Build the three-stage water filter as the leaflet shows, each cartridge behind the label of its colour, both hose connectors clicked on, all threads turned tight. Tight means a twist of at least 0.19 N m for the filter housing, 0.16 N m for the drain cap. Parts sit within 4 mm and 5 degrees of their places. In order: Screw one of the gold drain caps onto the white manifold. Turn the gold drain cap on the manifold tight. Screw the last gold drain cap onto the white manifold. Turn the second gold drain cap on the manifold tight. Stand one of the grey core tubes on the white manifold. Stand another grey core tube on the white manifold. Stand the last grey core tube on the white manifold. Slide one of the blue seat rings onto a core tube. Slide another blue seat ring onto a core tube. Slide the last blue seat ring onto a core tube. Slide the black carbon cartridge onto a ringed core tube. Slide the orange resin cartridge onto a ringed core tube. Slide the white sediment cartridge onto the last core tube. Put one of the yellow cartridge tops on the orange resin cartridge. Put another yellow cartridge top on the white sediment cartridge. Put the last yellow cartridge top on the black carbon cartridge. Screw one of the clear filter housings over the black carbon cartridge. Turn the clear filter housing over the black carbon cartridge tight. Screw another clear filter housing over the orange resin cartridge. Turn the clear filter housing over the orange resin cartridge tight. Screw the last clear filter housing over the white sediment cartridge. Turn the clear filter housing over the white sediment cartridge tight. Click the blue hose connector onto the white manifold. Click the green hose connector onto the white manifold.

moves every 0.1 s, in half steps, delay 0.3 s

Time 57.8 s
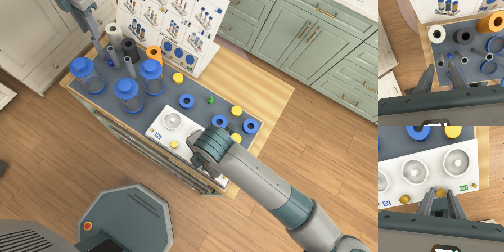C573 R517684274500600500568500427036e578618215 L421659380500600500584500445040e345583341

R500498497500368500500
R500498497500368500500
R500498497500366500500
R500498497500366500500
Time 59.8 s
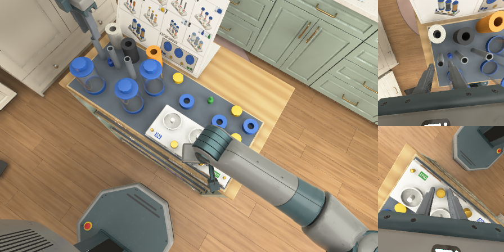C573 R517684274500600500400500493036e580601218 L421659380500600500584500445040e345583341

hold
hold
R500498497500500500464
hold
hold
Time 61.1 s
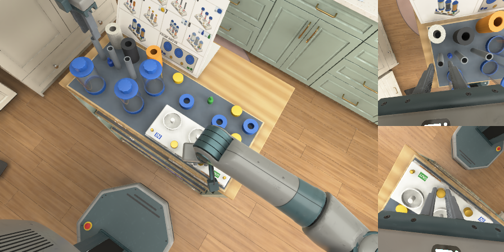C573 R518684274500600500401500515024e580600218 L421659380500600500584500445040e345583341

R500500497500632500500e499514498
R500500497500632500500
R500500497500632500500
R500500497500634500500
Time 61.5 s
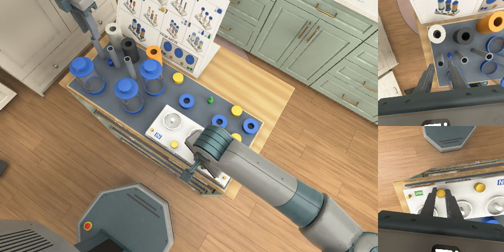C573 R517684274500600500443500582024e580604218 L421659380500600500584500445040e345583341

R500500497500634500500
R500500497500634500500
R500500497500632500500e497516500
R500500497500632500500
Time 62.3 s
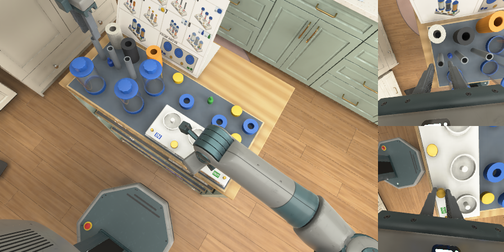C573 R518684274500600500584500554024e579610216 L421659380500600500584500445040e345583341

R499500496500632500500e496520498
R499500496500632500500
R499500496500634500500
R499500496500634500500
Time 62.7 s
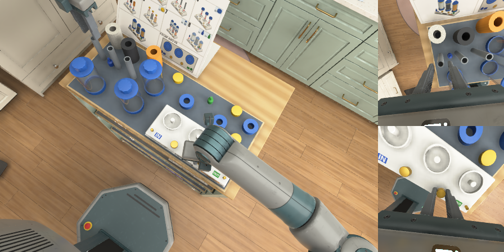C573 R518684274500600500597500475024e579614215 L421659380500600500584500445040e345583341

R499500496500632500500
R498500497500632500500e494524499
R498500497500632500500
R498500497500608500500
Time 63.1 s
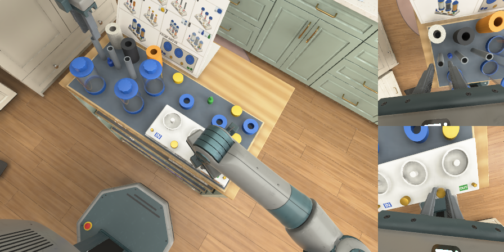C573 R518684274500600500549500413024e578618214 L421659380500600500584500445040e345583341

R498498497500566500500
hold
hold
hold
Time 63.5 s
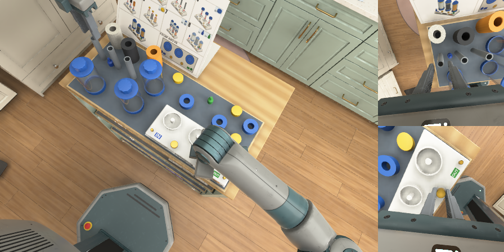C573 R518684274500600500478500402024e577622214 L421659380500600500584500445040e345583341

hold
R498498497500498500511
hold
hold
hold
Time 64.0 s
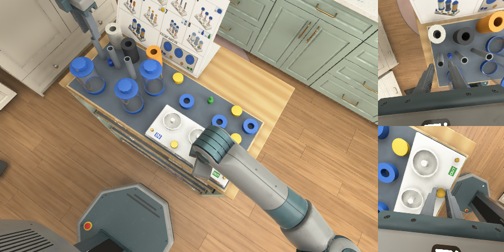C573 R518684274500600500472500404024e577623214 L421659380500600500584500445040e345583341

R502500499500476500500
R502500499500434500500
R500498497500394500500e507476502
R500498497500374500500
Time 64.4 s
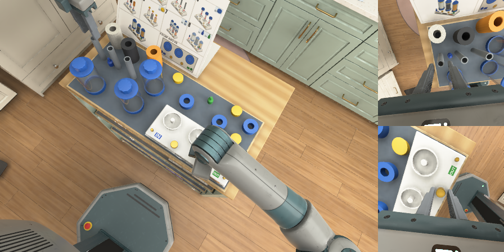C573 R517684274500600500472500404035e577623214 L421659380500600500584500445040e345583341

R500498497500368500500
R500498497500366500500
R499498498500366500500
R500498497500366500500e503472508
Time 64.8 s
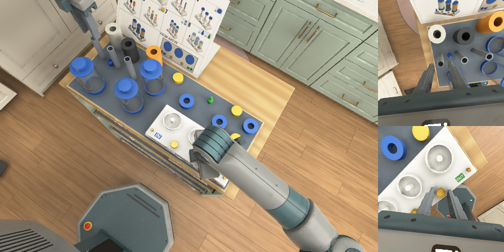C573 R518684274500600500524500403035e578620214 L421659380500600500584500445040e345583341

R500498497500368500500
R500498497500368500500
R500498497500368500500
R500498497500366500500
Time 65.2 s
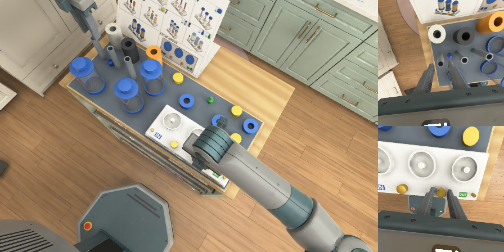C573 R517684274500600500587500450035e579616215 L421659380500600500584500445040e345583341

R500498497500366500500
R500500497500366500500e500476507
R500500497500368500500
R500498497500368500500
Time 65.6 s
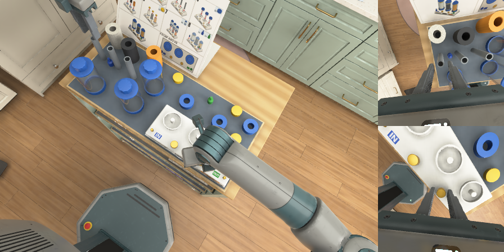C573 R518684274500600500596500529035e579612216 L421659380500600500584500445040e345583341

R498498497500368500500
R500498497502366499500
R499498498502366499500
R500498497500366500500e499478508
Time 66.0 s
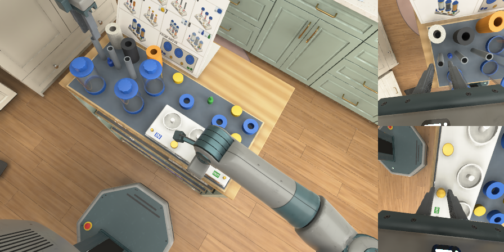C573 R518684274500600500545500589035e580608216 L421659380500600500584500445040e345583341

R500498497500368500500
R502498499500368500500
R499498498500368500500
R499498498500366500500
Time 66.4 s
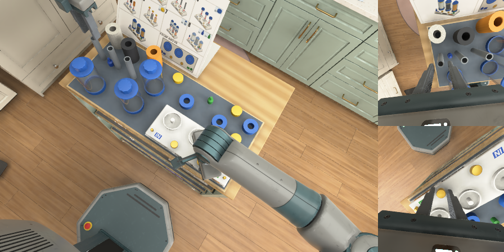C573 R517684274500600500466500594035e580605217 L421659380500600500584500445040e345583341

R500498497500366500500e499482506
R500500497500366500500
R500498497501392502500
R500498497500434500500
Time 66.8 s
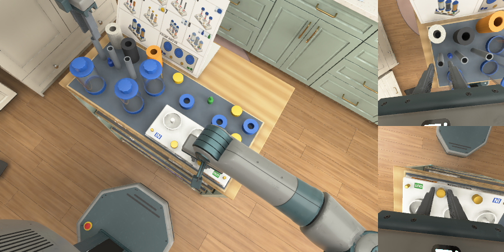C573 R517684274500600500409500541035e580602218 L421659380500600500584500445040e345583341

hold
hold
hold
hold
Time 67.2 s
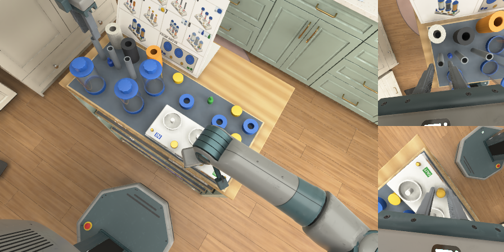C573 R518684274500600500403500475035e580599219 L421659380500600500584500445040e345583341

R500498497501502502464
hold
hold
R499500496500500500500
R499500496500524500500
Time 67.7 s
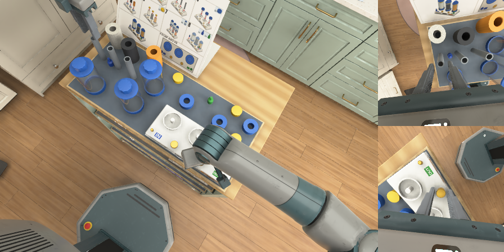C573 R518684274500600500404500472027e580599219 L421659380500600500584500445040e345583341

R499500496500566500500e500506500
R499500496500606500500
R499500496500626500500
R499500496500632500500
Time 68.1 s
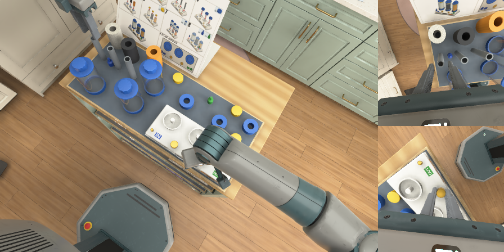C573 R518684274500600500403500476024e580600218 L421659380500600500584500445040e345583341

R499500496500634500500e500518497
R499500496500634500500
R499500496500634500500
R499500496501634502500
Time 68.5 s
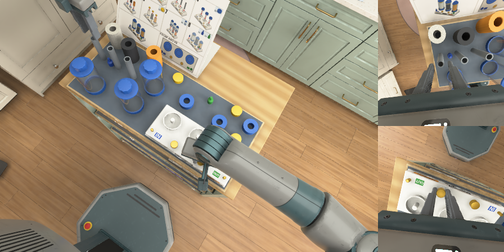C573 R518684274500600500410500543024e580602218 L421659380500600500584500445040e345583341

R498500497501634502500e499520496
R498500497500632500500
R498500497500632500500
R498500497501632502500
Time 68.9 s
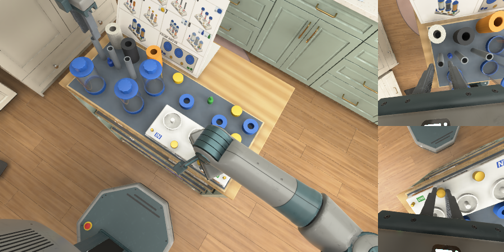C573 R518684274500600500469500595024e580605217 L421659380500600500584500445040e345583341

R498500497501634502500
R498500497501634502500e498518497
R498500497500634500500
R499500498500634500500
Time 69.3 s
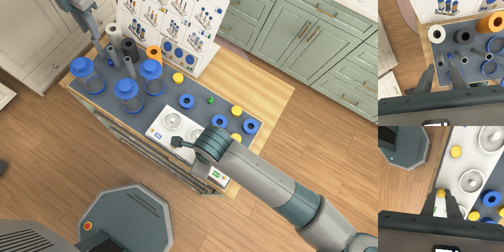C573 R518684274500600500548500588024e579609217 L421659380500600500584500445040e345583341

R499500498500632500500
R499500498501632502500
R499500498501632502500
R499500498500634500500e498520497
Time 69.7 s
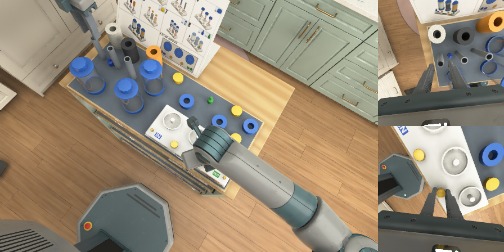C573 R518684274500600500597500526024e579612216 L421659380500600500584500445040e345583341

R500500497500634500500
R500500497500634500500
R500500497501634502500
R500500497500634500500
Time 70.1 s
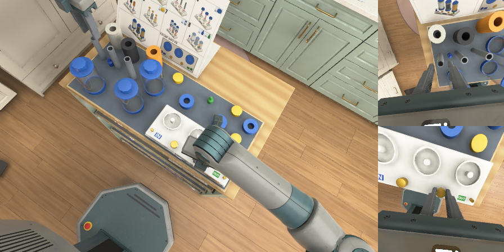C573 R518684274500600500585500448024e578616215 L421659380500600500584500445040e345583341

R500500497500634500500e496524495
R500500497500608500500
R500500497500566500500
hold
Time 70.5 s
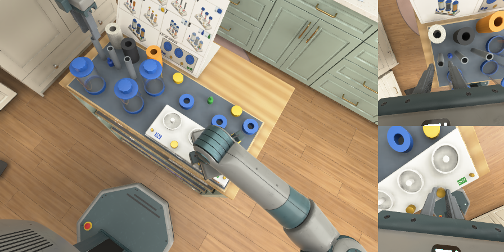C573 R518684274500600500521500402024e578621214 L421659380500600500584500445040e345583341

hold
hold
hold
R500500497500500500511
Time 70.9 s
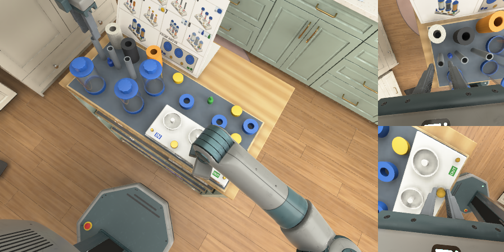C573 R518684274500600500472500404024e577623214 L421659380500600500584500445040e345583341

hold
hold
hold
R499498498502476499500
R499498498502432499500
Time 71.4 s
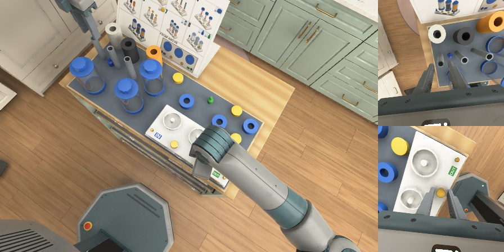C573 R518684274500600500472500404035e577623214 L421659380500600500584500445040e345583341

R499498498500392500500
R500498497500372500500e505472506
R500498497500368500500
R500498497500366500500
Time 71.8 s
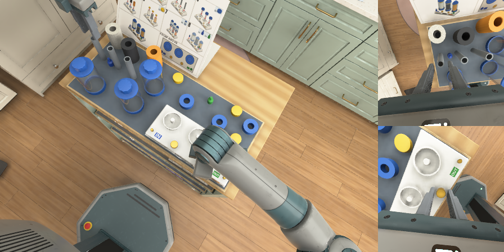C573 R517684274500600500486500401035e577622214 L421659380500600500584500445040e345583341

R499498496500366500500
R500498497500366500500
R500498497500368500500
R500498497500368500500e502472509
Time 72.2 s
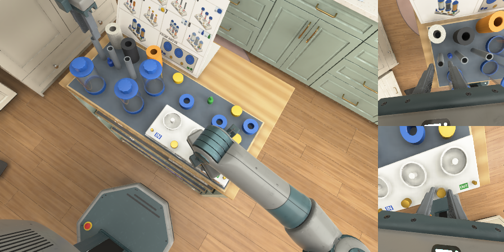C573 R517684274500600500560500420035e578618215 L421659380500600500584500445040e345583341

R500498497500366500500
R500498497500366500500
R500498497500366500500
R500498497500366500500
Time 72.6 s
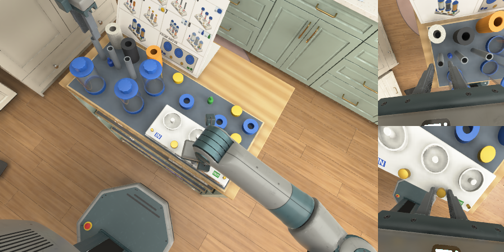C573 R517684274500600500599500489035e579614215 L421659380500600500584500445040e345583341

R500498497500366500500
R500498497500366500500e500478507
R500498497502368499500
R500498497502368499500
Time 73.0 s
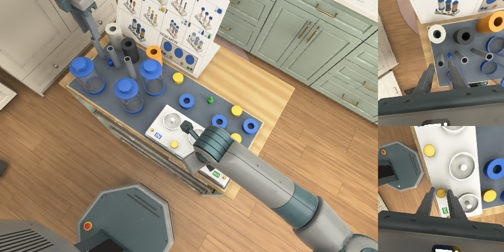C573 R517684274500600500576500565035e579610216 L421659380500600500584500445040e345583341

R499498498502366499500
R500500497500366500500e499476508
R500498497500366500500
R500498497500366500500
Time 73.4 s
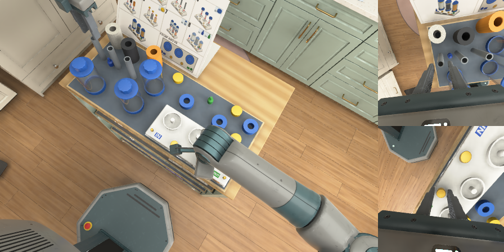C573 R518684274500600500505500600035e580607217 L421659380500600500584500445040e345583341

R499498498500366500500
R500498497500366500500
R500498497500366500500
R500498497500366500500
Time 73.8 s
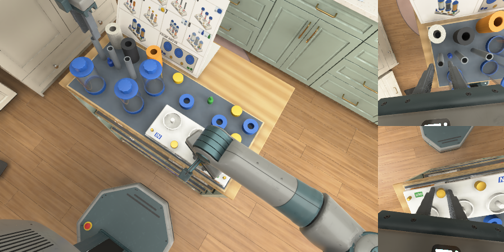C573 R518684274500600500431500572035e580603218 L421659380500600500584500445040e345583341

R500498497500392500500e498482507
R499498498500434500500
hold
R500500497
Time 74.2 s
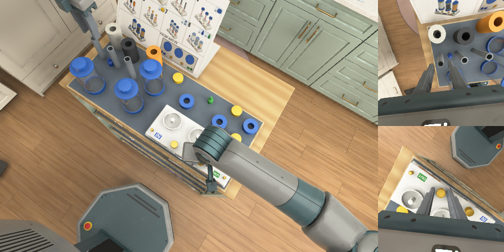C573 R518684274500600500400500499035e580600218 L421659380500600500584500445040e345583341

hold
hold
R500498497500502500464
hold
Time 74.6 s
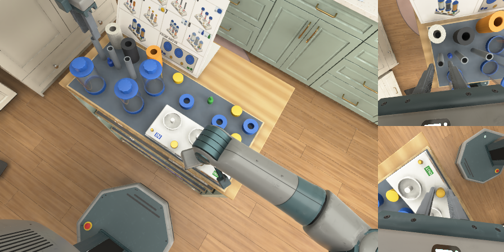C573 R517684274500600500405500470035e579598219 L421659380500600500584500445040e345583341

hold
hold
R499498498500524500500 L498504497
R499498498501566502500 L498518497
